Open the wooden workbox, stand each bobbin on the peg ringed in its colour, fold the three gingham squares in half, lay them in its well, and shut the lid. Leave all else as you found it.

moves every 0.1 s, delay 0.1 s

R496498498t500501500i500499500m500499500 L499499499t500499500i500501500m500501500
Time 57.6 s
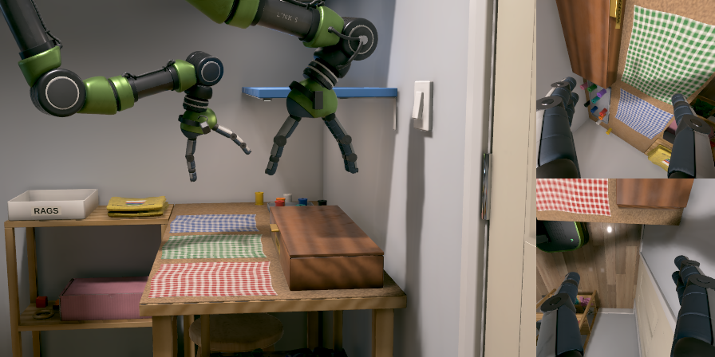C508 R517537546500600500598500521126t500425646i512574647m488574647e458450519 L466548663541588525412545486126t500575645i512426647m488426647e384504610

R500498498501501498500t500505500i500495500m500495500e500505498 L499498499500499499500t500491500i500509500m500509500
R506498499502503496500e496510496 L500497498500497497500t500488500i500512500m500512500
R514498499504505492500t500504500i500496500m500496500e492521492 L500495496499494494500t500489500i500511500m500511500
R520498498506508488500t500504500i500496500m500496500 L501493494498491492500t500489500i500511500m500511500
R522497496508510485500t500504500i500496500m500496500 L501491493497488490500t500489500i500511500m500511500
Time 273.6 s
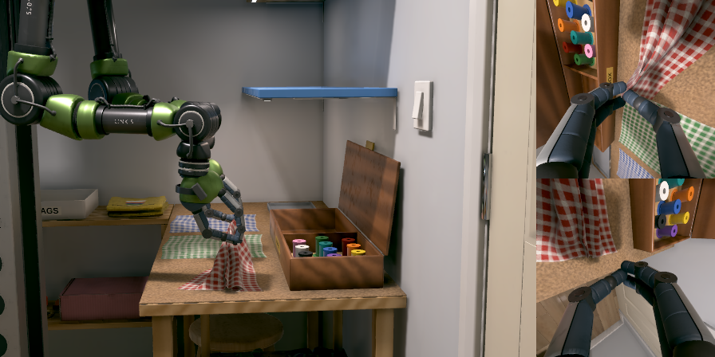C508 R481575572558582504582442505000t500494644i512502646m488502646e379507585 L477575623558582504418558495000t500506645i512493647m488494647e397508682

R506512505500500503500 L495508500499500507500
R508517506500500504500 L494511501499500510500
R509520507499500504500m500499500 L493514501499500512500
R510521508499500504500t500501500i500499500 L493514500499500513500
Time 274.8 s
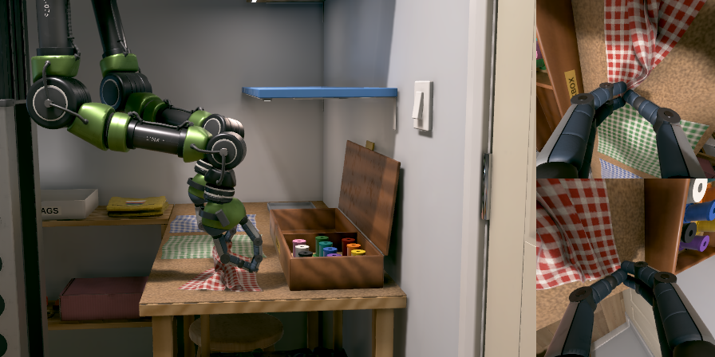C508 R489591577548588503587452505000t500494644i512502646m488502646e394509582 L471586623529596502404529494000t500506645i512493647m488494647e407505676

hold
R499500501
L499500500
hold
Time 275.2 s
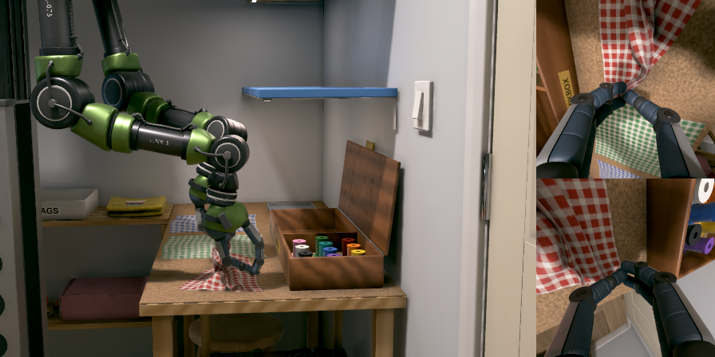C508 R489592578547588503588453505000t500494644i512502646m488502646e396509582 L471587623526597502404526494000t500506645i512493647m488494647e408505675

hold
R499501501500500498500
R499502501500500495500
R499505502500500491500
R499506502500500488500
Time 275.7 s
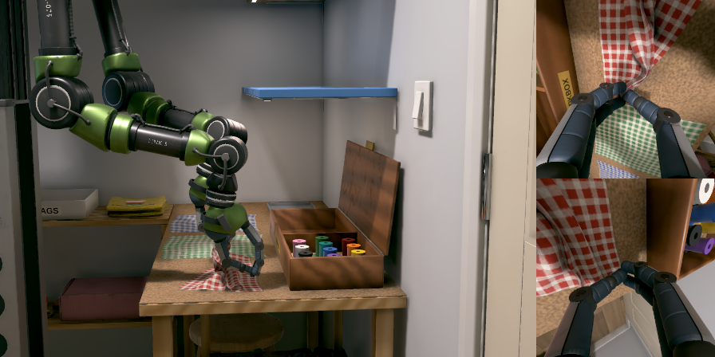C508 R489593578549587503587451505000t500494644i512502646m488502646e395509582 L471587623526597502404526494000t500506645i512493647m488494647e408505675

R499508502500500486500
R499509502500500486500
R499508502501500487500
R499506502501500490500
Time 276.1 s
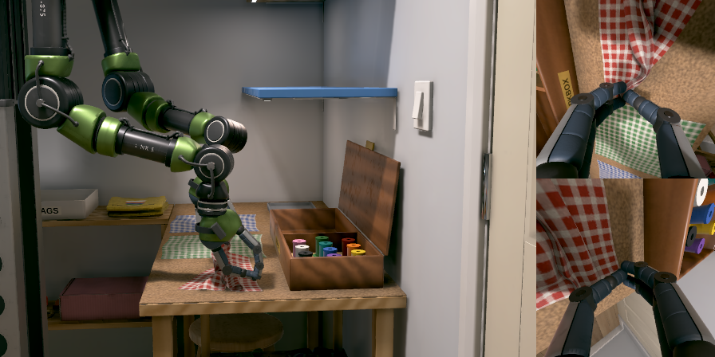C508 R489595578562578503578438505000t500494644i512502646m488502646e389509582 L471587623526597502404526494000t500506645i512493647m488494647e408505675

R499503501500500493500
hold
hold
hold
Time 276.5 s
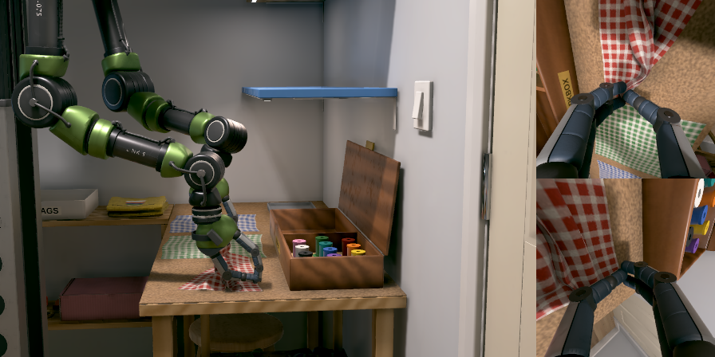C508 R490596578567574504574433505000t500494644i512502646m488502646e386508582 L471587623526597502404526494000t500506645i512493647m488494647e408505675

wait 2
R499500501
R499502501
hold
R500503500t500505498i500495498m500495498
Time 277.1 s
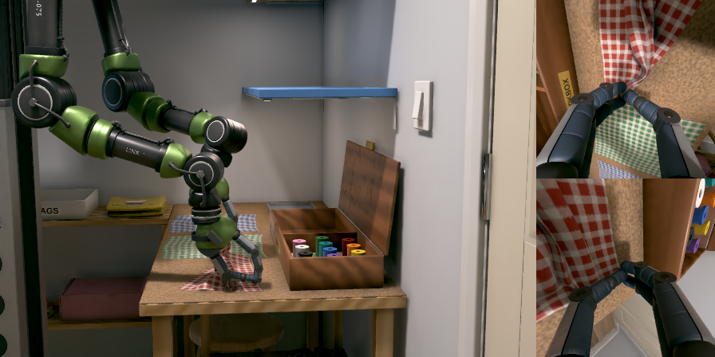C508 R489597578567574503574433505000t500494644i512502646m488502646e387508582 L471587623526597502404526494000t500506645i512493647m488494647e408505675

R500502500t500514493i500488494m500488494
R500503500t500522487i500481490m500482490
R499502501t500521487i500482490m500482490
R499502501
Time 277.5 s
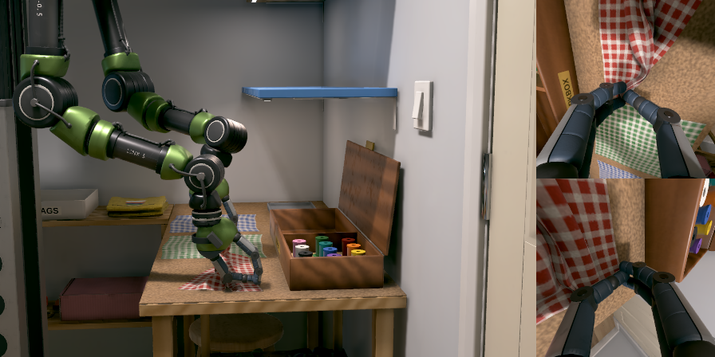C508 R490598578567574503574433505000t500498643i512499645m488500645e387508582 L471587623526597502404526494000t500506645i512493647m488494647e408505675

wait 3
R499500500
hold
R501500500
R503499500
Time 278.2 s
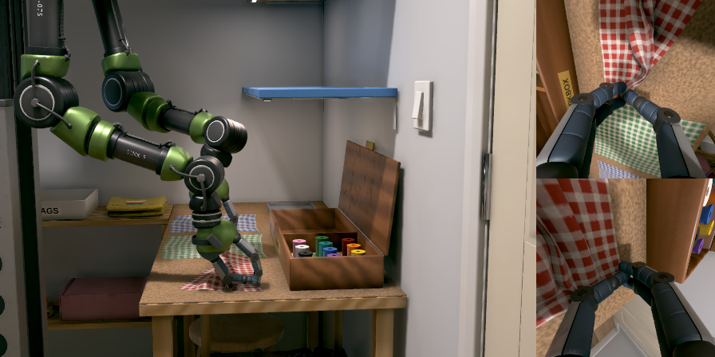C508 R490598578567574503574433505000t500498642i512499645m488499645e387508582 L471587623526597502404526494000t500506645i512493647m488494647e408505675

R506499500
R508499500
R510499500
R512499500
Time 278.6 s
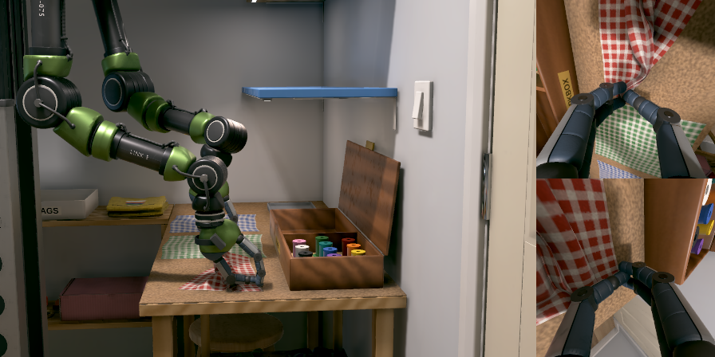C508 R492598578567574503574433505000t500498642i512499645m488499645e390509582 L471587623526597502404526494000t500506645i512493647m488494647e408505675

R512499501
R512500501
R512499501
R512499500
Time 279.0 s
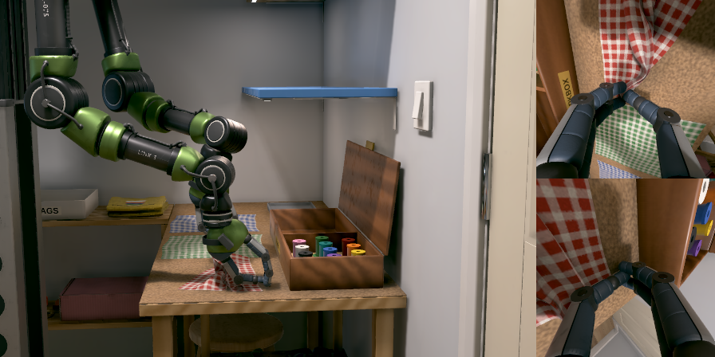C508 R496598578567574503574433505000t500498642i512499645m488499645e394509582 L471587623526597502404526494000t500506645i512493647m488494647e408505675

R511500500
R511499500
R508499500
hold
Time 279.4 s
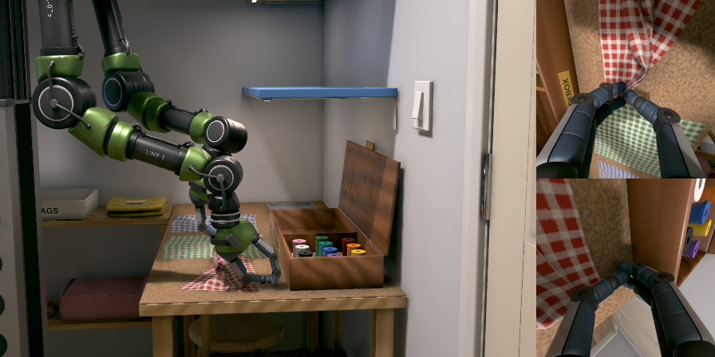C508 R500598578567574503574433505000t500498642i512499645m488499645e397509582 L471587623526597502404526494000t500506645i512493647m488494647e408505675

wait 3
Rt500515491i500487493m500488493
Rt500509495i500493496m500493496
Rt500503498i500497498m500498498
R496496501500499503500t500497501i500502501m500502501
R492493501500499506500t500497501i500503501m500503501
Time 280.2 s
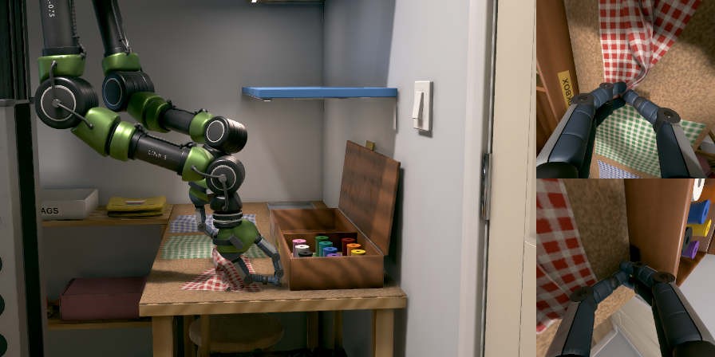C508 R500599578567574503574433505000t500497643i512501645m488501645e398509582 L471587623526597502404526494000t500506645i512493647m488494647e408505675

R486491501500499510500
R480492501500500514500t500498500
R477495501500500516500i500501500
R475499501499500516500
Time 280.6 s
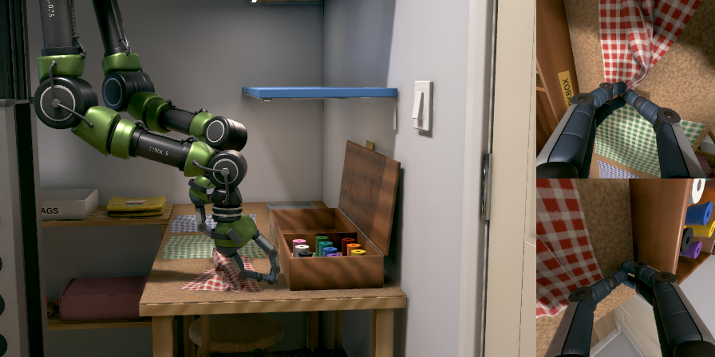C508 R497597578560580504580440505000t500494643i512502646m488503646e397509582 L471587623526597502404526494000t500506645i512493647m488494647e408505675

R478502500499500514500
R481504500499500511500t500500501
R487503500m500499500
R492502501500500504500
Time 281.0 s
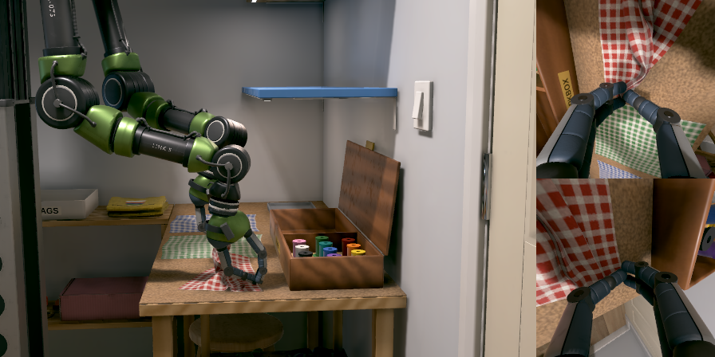C508 R490597578547588503588453506000t500493643i512503646m488503646e398509582 L471587623526597502404526494000t500506645i512493647m488494647e408505675

Rt500503499i500495499m500496499
Rt500513494i500488495m500488495
Rt500521487i500481490m500482490
Rt500521487i500482490m500482490
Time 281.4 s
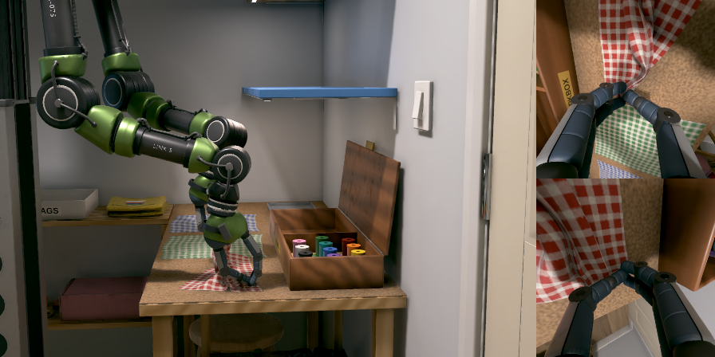C508 R488598578544590503590456506000t500496643i512501646m488501646e399509582 L471587623526597502404526494000t500506645i512493647m488494647e408505675

Ri500482490
Rt500518489i500483490
R499500500
R499501500t500516491i500487492m500487492
Rt500510494i500492495m500492495
R499502500t500504498i500497498m500497498
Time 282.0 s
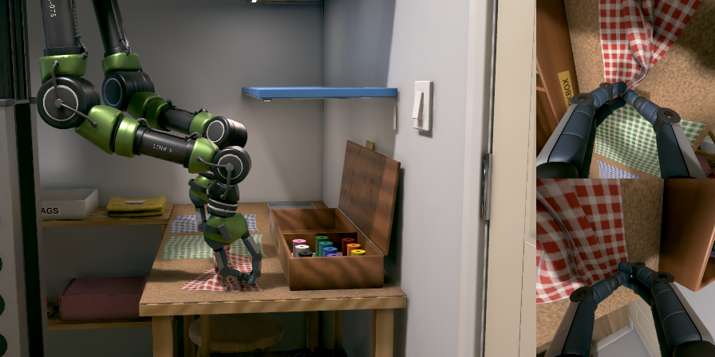C508 R488598578544590503590456506000t500498642i512499645m488499645e399509582 L471587623526597502404526494000t500506645i512493647m488494647e408505675

Rt500503499i500496498m500496498
R499502501t500512493i500488494m500488494
R499502501t500519488i500483490m500483490
R499502501i500483490
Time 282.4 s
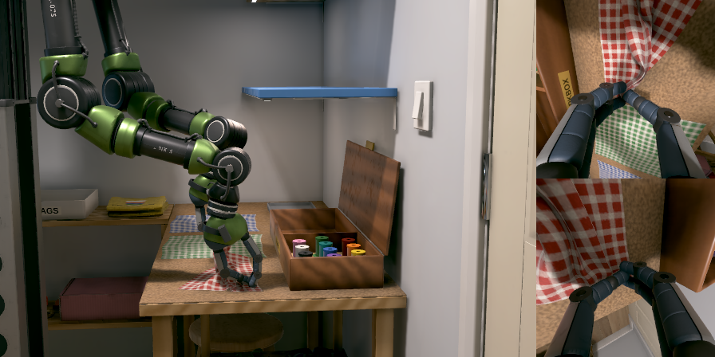C508 R488599578544590503590456506000t500497642i512500645m488500645e399509582 L471587623526597502404526494000t500506645i512493647m488494647e408505675

Rt500518490m500483491
Ri500484491m500484491
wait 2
R500500500
R502501500
R505501500
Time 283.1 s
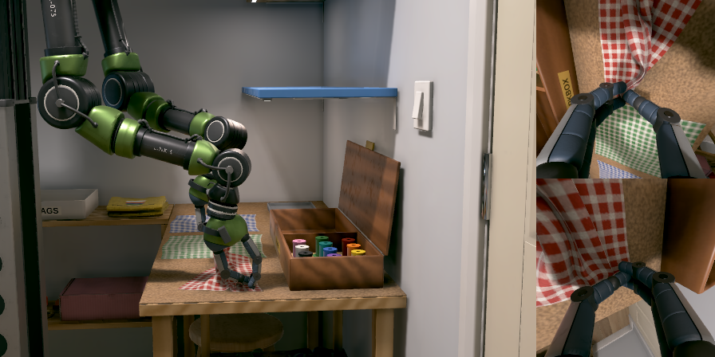C508 R488599578544590503590456506000t500499641i512499645m488499645e399509582 L471587623526597502404526494000t500506645i512493647m488494647e408505675

R508501500
R510501500
R512501500
R513501500
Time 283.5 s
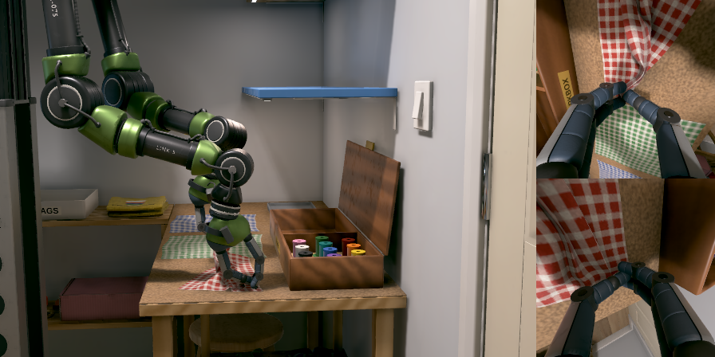C508 R490599578544590503590456506000t500499641i512498644m488499644e402509582 L471587623526597502404526494000t500506645i512493647m488494647e408505675

R514501500
R514501500
R514500500
R513500500
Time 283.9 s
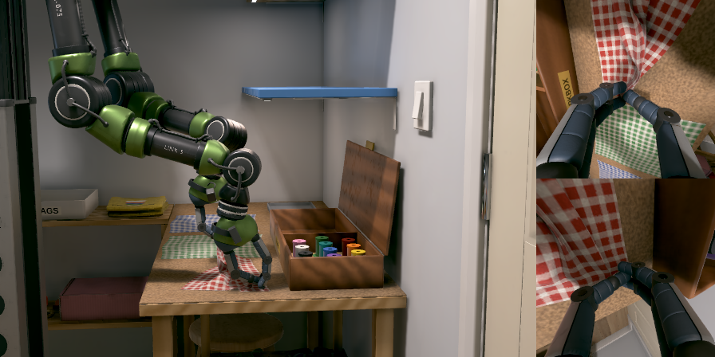C508 R494599578544590503590456506000t500499641i512498644m488499644e406508581 L471587623526597502404526494000t500506645i512493647m488494647e408505675

R512501500
R510501500
hold
hold
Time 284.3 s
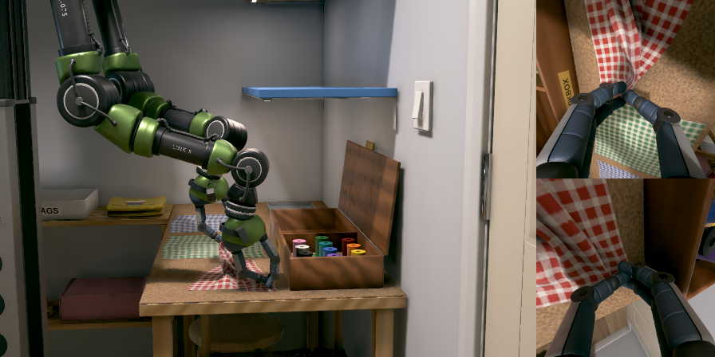C508 R497599578544590503590456506000t500499642i512498644m488499644e409508581 L471587623526597502404526494000t500506645i512493647m488494647e408505675

hold
hold
R500492500500500501500
R497484500499500502500
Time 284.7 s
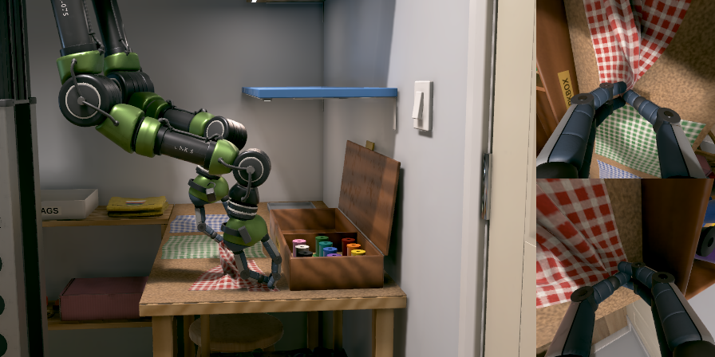C508 R498599578544590503590456506000t500499642i512498644m488499644e410508581 L471587623526597502404526494000t500506645i512493647m488494647e408505675

R490479500499500504500
R480479500499501505500
R469484501499501506500
R460488501499501506500
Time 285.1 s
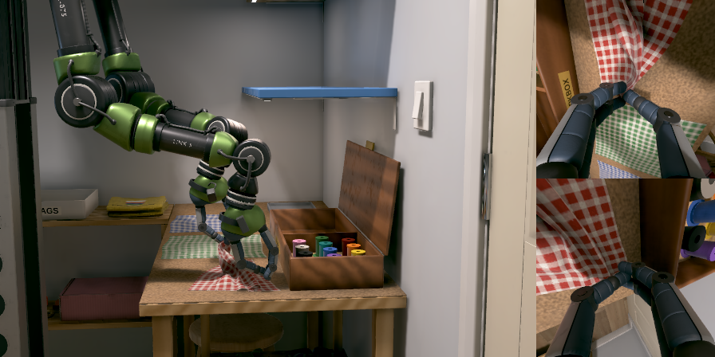C508 R495594578540592503591460506000t500499642i512499645m488499644e407508581 L471587623526597502404526494000t500506645i512493647m488494647e408505675

R453492501500500506500i500486492m500486492
R449495502500500506500
R448498502500500506500t500515492i500488493m500487493
R450502502499500506500t500509495i500493495m500492495
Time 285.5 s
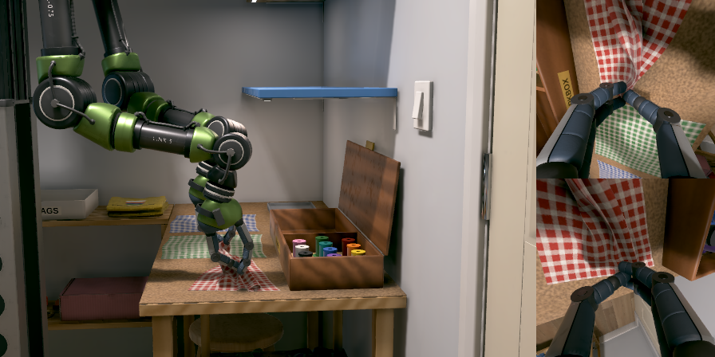C508 R481592578534594502594466506000t500499642i512499645m488499645e397509582 L471587623526597502404526494000t500506645i512493647m488494647e408505675

R454508502499500506500t500503498i500498498m500497498
R458515502499500506500t500496501i500502500m500502500
R464519502500500506500t500495502i500503501m500503501
R471519502500500505500
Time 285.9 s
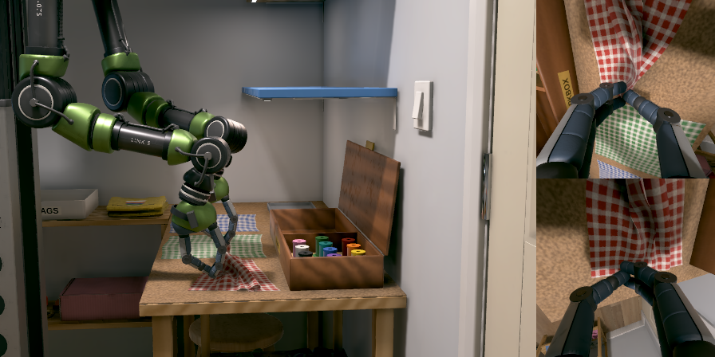C508 R466594578528596501596472506000t500497642i512502645m488502645e387508582 L471587623526597502404526494000t500506645i512493647m488494647e408505675

R482513501t500496502
Rt500496501
hold
Ri500502501
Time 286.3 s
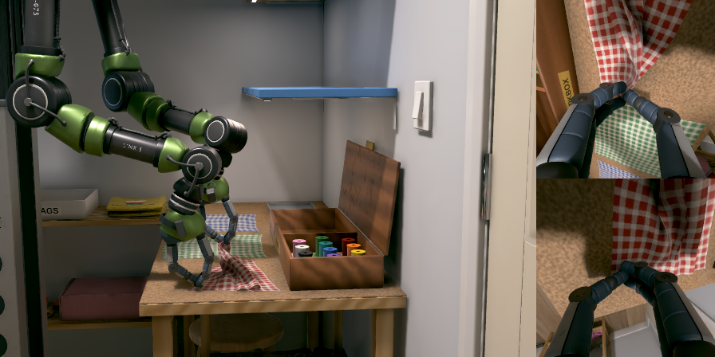C508 R461599578525597501597475506000t500496642i512502645m488502646e384508582 L471587623526597502404526494000t500506645i512493647m488494647e408505675

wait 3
R499500501
R499501501t500504499i500496498m500497499
R499502501t500513494i500489495m500490495
Rt500521488i500482490m500483491
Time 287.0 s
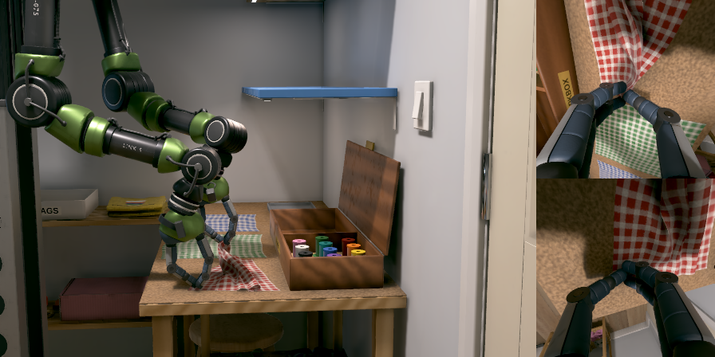C508 R461599578524597501597476506000t500493643i512504646m488503646e384508582 L471587623526597502404526494000t500506645i512493647m488494647e408505675

R499502500t500514491i500487493m500488493
Rt500517489i500483491m500483491
R499502500t500516490i500483491
Rt500516491
hold
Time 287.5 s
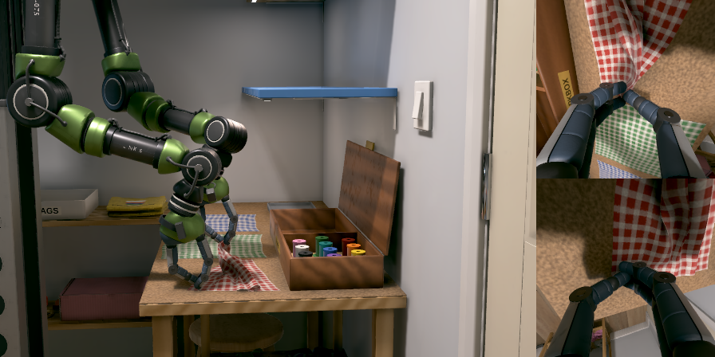C508 R461599578525597501597475506000t500499640i512500644m488499644e384508582 L471587623526597502404526494000t500506645i512493647m488494647e408505675

Rt500516491
Rt500517491i500483491m500484491
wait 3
R497502500
R495502499
R492501498
R489501496
R486501495
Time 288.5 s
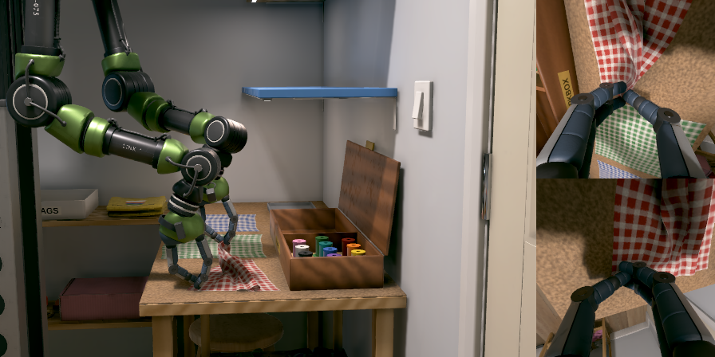C508 R460599578525597502597475506000t500499641i512500645m488500645e383508583 L471587623526597502404526494000t500506645i512493647m488494647e408505675

R485501494
R483501493
R482501493
R482501493
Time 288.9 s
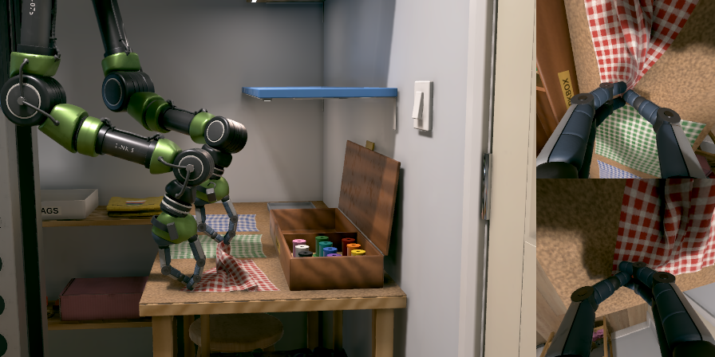C508 R457599577525597502597475506000t500499641i512500645m488500645e380508583 L471587623526597502404526494000t500506645i512493647m488494647e408505675

R482501493
R482501493
R482501493
R483501494
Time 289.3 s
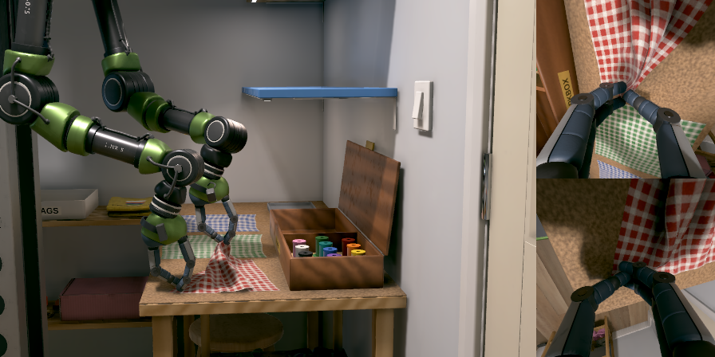C508 R452599574525597502597475506000t500499641i512500645m488500645e376507584 L471587623526597502404526494000t500506645i512493647m488494647e408505675

R485501495
R488501496
hold
hold
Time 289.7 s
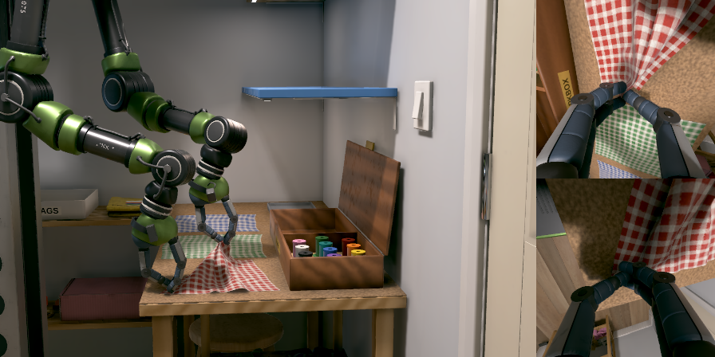C508 R447599572525597501597475506000t500499641i512500645m488500645e373506586 L471587623526597502404526494000t500506645i512493647m488494647e408505675

hold
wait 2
R500496500500499501500t500515491i500484491m500485492
R502490501500499502500t500502497i500497497m500498497
R506484501500498503500t500480504i500514501m500515501
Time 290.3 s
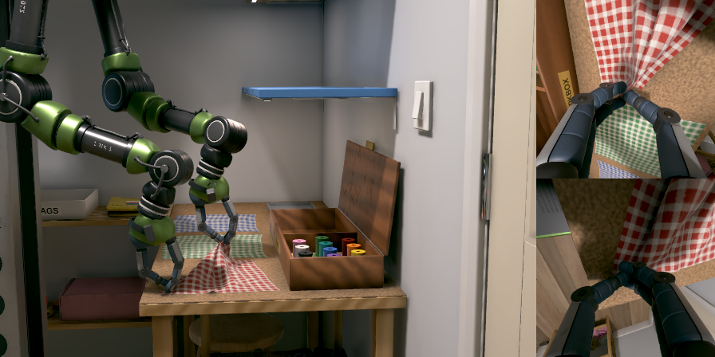C508 R447599572524597501597476506000t500499641i512500645m488500645e372506586 L471587623526597502404526494000t500506645i512493647m488494647e408505675

R511480502499498505500t500467504i500529502m500529502
R517482503499498506500
R522486504499499506500t500479501i500524501m500524501
R527490505500499506500i500514500
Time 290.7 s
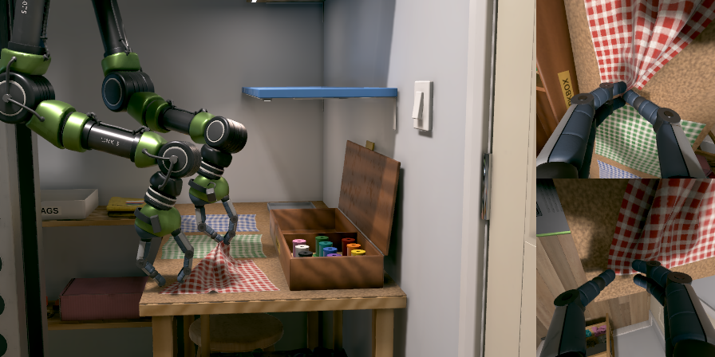C508 R450594573519598501598481508039t500469645i512525647m488525647e377507584 L471587623526597502404526494000t500506645i512493647m488494647e408505675

R530493507500500507500
R533494508500500507500
R534496509499500507500
R534498509499500507500
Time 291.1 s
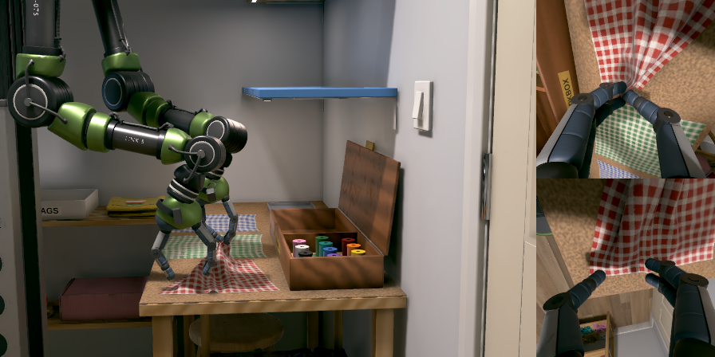C508 R460592574512599501599488508055t500463645i512535647m488535647e390509582 L471587623526597502404526494000t500506645i512493647m488494647e408505675

R532502509499500507500
R526508508500500508500
R520514507500500508500
R512517505500500506500
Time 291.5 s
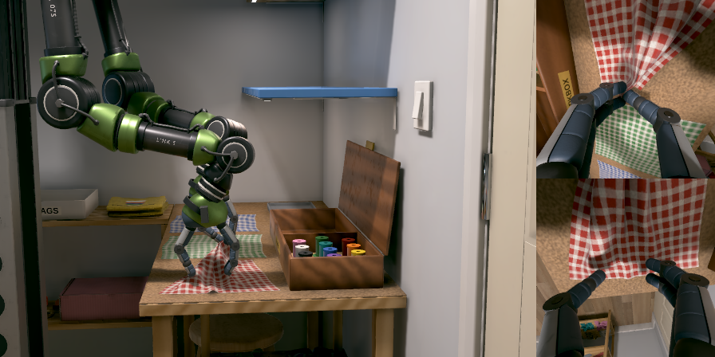C508 R469593577504600500600496509055t500463645i512535647m488536647e404508582 L471587623526597502404526494000t500506645i512493647m488494647e408505675

R506517503
R501512501
R499507501
hold
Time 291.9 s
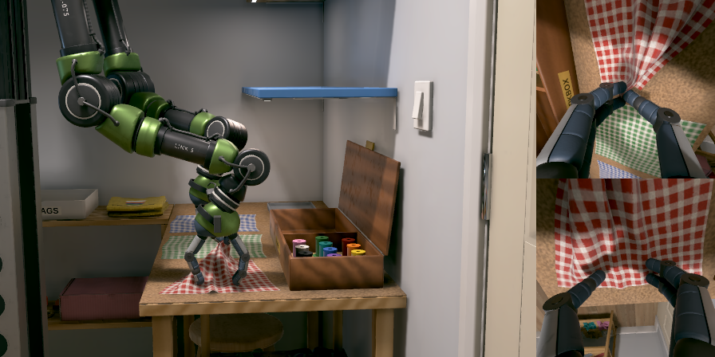C508 R471598578500600500600500509055t500463645i512535647m488536647e409508581 L471587623526597502404526494000t500506645i512493647m488494647e408505675

hold
hold
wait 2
R500499500
hold
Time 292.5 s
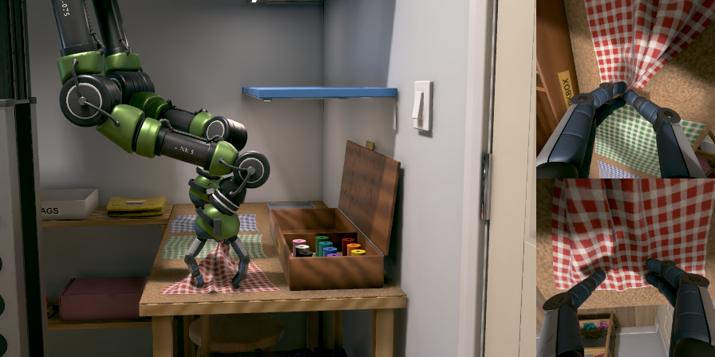C508 R471598578500600500600500509055t500463645i512535647m488536647e410508581 L471587623526597502404526494000t500506645i512493647m488494647e408505675

hold
R499500500
R499501500
R499502500
R499502500
R499502501
R499503501i500501500
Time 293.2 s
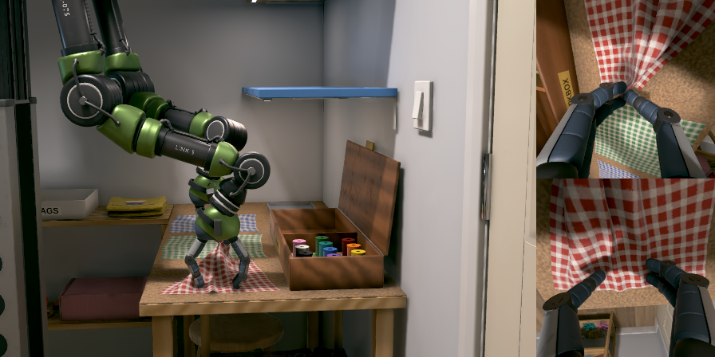C508 R472599578501600500600499509055t500463645i512535646m488535646e410508581 L471587623526597502404526494000t500506645i512493647m488494647e408505675

R499502501m500501500
hold
Ri500502500
hold
Rm500502501
hold
Ri500503501
R499501500500500501500
hold
Rt500505500i500496500m500496500
Ri500495500m500495500
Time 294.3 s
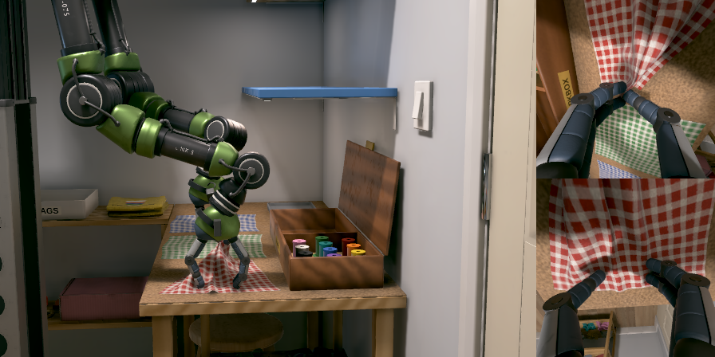C508 R472599578500600500600500509055t500463645i512536647m488535646e410508581 L471587623526597502404526494000t500506645i512493647m488494647e408505675

hold
Rt500505500i500495500m500495500
Ri500495500m500495500
Rt500504500i500495500
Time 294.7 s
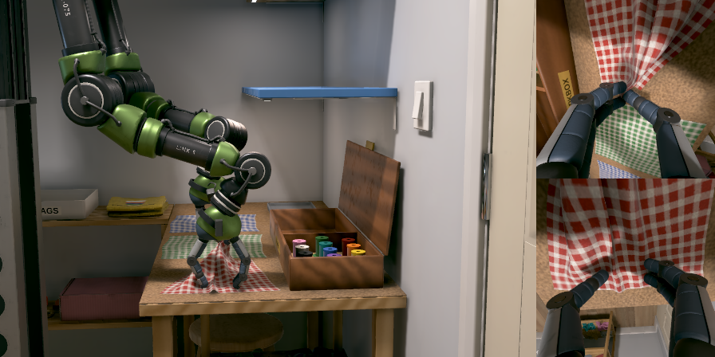C508 R472599578501600500600499509046t500469645i512532647m488532646e410508581 L471587623526597502404526494000t500506645i512493647m488494647e408505675

Rt500504500i500495500m500495500
R497502501t500504500i500495500m500495500
Rt500504500i500495500m500495500
Rt500504500i500495500m500495500
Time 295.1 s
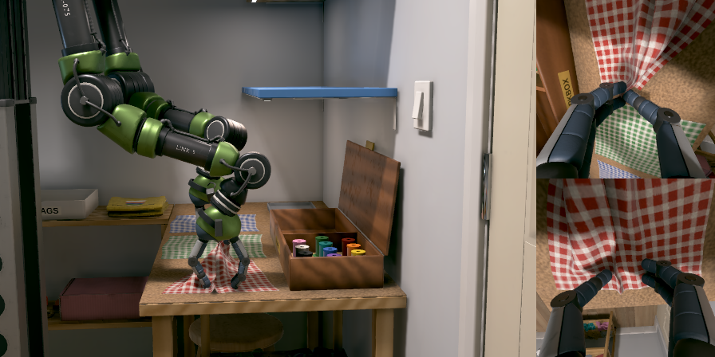C508 R472599578501600500600499509038t500474645i512529647m488529646e410508581 L471587623526597502404526494000t500506645i512493647m488494647e408505675

Rt500504500i500495500m500495500
Rt500504500i500495500m500495500
Rt500504500i500495500m500495500
Rt500504500i500495500m500495500
